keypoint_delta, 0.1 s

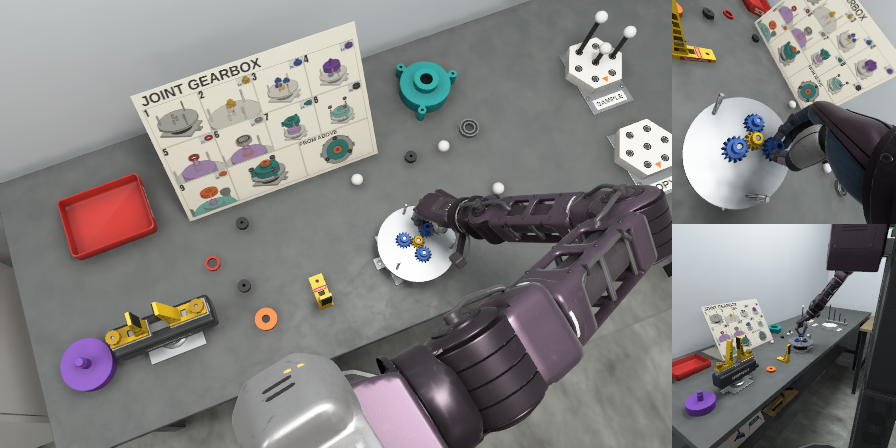R 172 1116 373, 3 100 -1, -78 3 63, 8, tips 12 28 104, 20 50 105, 5 49 105, -9 36 47, -18 35 43. Base. Camera 1207, 0 95 32, 100 0 0

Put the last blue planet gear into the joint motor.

R501501501493500506507499495t501510497i499495498m500495497r500500500l500500500 B500500500
